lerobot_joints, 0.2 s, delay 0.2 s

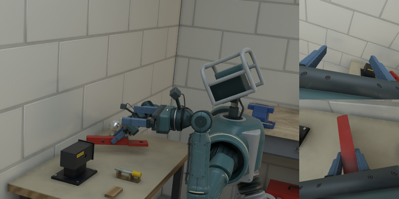R joints 74 48 -65 118 -126 76 48, 535 -142 66, 66 22 -72, 32 -95 0, 31. L joints 22 66 59 123 -99 89 14, 333 463 369, 100 -6 -7, -6 -100 4, 110. Torso joints 258. Base. Camera 73 1705 733, 16 -96 -24, -98 -19 9
{"right_j1.pos": 74.2, "right_j2.pos": 47.5, "right_j3.pos": -64.8, "right_j4.pos": 117.7, "right_j5.pos": -126.2, "right_j6.pos": 76.3, "right_j7.pos": 47.7, "right_grip.pos": 29, "left_j1.pos": 22.1, "left_j2.pos": 66.5, "left_j3.pos": 59.3, "left_j4.pos": 122.8, "left_j5.pos": -98.6, "left_j6.pos": 89.3, "left_j7.pos": 14.4, "left_grip.pos": 100, "t1.pos": 258.4, "forward.pos": 0.0, "left.pos": 0.0, "turn_left.pos": 0.0}

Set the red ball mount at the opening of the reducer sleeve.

{"right_j1.pos": 75.8, "right_j2.pos": 46.3, "right_j3.pos": -63.1, "right_j4.pos": 107.3, "right_j5.pos": -105.5, "right_j6.pos": 65.0, "right_j7.pos": 14.1, "right_grip.pos": 17, "left_j1.pos": 22.1, "left_j2.pos": 66.3, "left_j3.pos": 59.6, "left_j4.pos": 122.9, "left_j5.pos": -98.5, "left_j6.pos": 89.6, "left_j7.pos": 14.3, "left_grip.pos": 100, "t1.pos": 258.9, "forward.pos": -0.1, "left.pos": 0.0, "turn_left.pos": 0.0}
